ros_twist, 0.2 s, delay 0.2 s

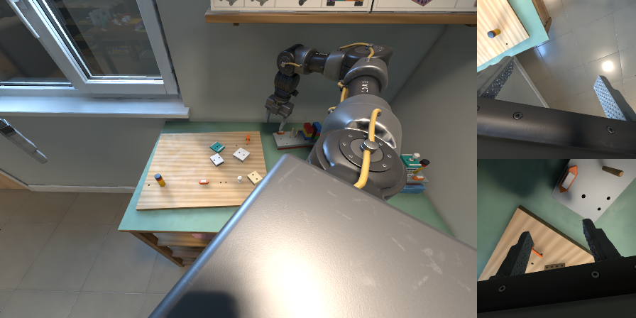R 375 -688 119, 7 5 -100, -100 1 -7, 68. L 517 57 412, 0 0 -100, 0 100 0, 110. Base. Head -52 50. Camera 96 -61 661, 39 -50 -77, -79 -62 0

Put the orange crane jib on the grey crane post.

right_twist: {linear: {x: 0.143, y: 0.114, z: -0.089}, angular: {x: -0.10, y: 0.09, z: 0.74}}
right_gripper: {position: 0.068}
left_twist: {linear: {x: 0.000, y: 0.000, z: 0.000}, angular: {x: 0.00, y: 0.00, z: 0.00}}
left_gripper: {position: 0.110}
cmd_vel: {linear: {x: 0.000, y: 0.000}, angular: {z: 0.00}}
head: {pan: 0.00, tilt: 0.00}
